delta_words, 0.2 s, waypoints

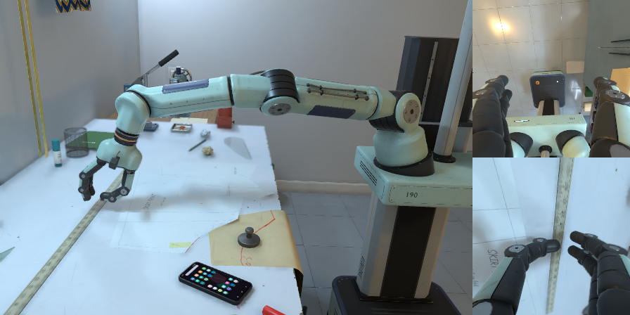R -337 485 962, -35 94 0, -94 -35 2, 17, tips 0 4 166, 15 44 178, -15 44 178. L 627 231 671, 0 100 0, -100 0 1, 152, tips 0 92 177, 15 -91 178, -15 -91 178. Camera 526, 1 35 94, 100 -4 0

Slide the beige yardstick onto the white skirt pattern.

R right 0 open 7t500492501i500500500m500500500 L right 0
